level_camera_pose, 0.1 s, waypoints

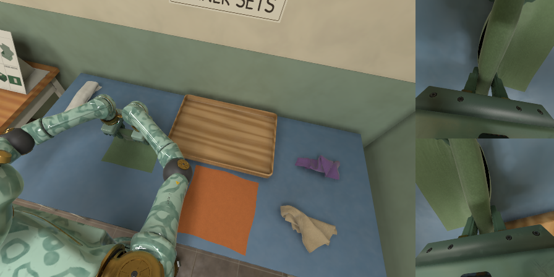R -229 822 500, 3 100 8, 24 -8 97, 27. L -353 821 531, 4 100 9, -23 10 -97, 27. Base. Camera 874, 4 85 53, 100 -5 0
R443705375503600508524492597027 L412705383504600509477510403027 B500500500

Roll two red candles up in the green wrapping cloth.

R444696378506597524523476594023 L412696385507597525478526406022 B500501500
